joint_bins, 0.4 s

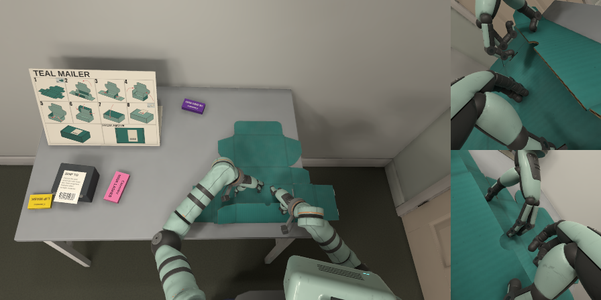R joints 37 15 -28 119 44 -104 55, 494 -35 819, 15 7 -99, 89 42 17, 29, tips 14 10 91, 13 67 92, 5 37 63. L joints 58 32 -34 84 102 -89 -17, 545 61 793, 2 -3 -100, -9 100 -4, 71, tips 13 2 104, 18 -81 106, 3 -81 105. Torso joints 169. Base. Camera 80 243 1974, 47 -8 -88, -3 -100 7

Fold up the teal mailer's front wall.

126 124 129 151 140 96 145 81 128 128 128 128 128 128 128 128 128 127 129 128 130 128 128 129 214 128 128 128 128 128 128 128 128 128 128 128 128 128
